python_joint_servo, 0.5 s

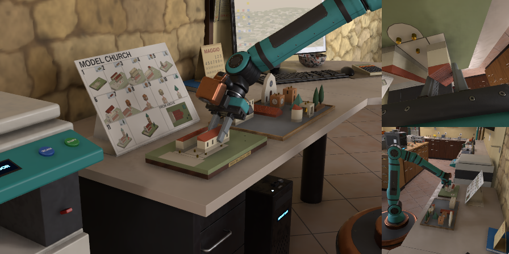R joints 9 2 122 53 50 -99, 682 39 68, 37 56 -74, -84 55 0, 26. Camera 693 1395 535, 4 -95 -31, -100 -4 -1
arm.servo_j([0.158, 0.030, 2.131, 0.925, 0.874, -1.728])
arm.gripper.move(0.026)

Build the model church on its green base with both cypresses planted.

arm.servo_j([0.159, 0.042, 2.144, 0.942, 0.863, -1.755])
arm.gripper.move(0.014)
